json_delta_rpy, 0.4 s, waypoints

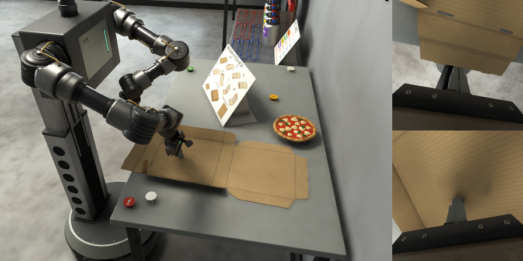R 458 -20 16, 16 24 -96, -6 -96 -26, 0. L 233 11 71, 0 0 -100, 0 -100 0, 0. Base. Camera 781 -1054 1022, -18 76 -62, 97 23 0

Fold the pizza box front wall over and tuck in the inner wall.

{"right": {"position": {"x": 0.2, "y": -2.1, "z": -9.2}, "rotation": {"roll": -0.5, "pitch": 0.0, "yaw": 0.0}}, "left": {"position": {"x": -30.7, "y": -16.9, "z": -47.0}, "rotation": {"roll": 0.0, "pitch": 0.1, "yaw": 0.0}, "grip": 0.05}}
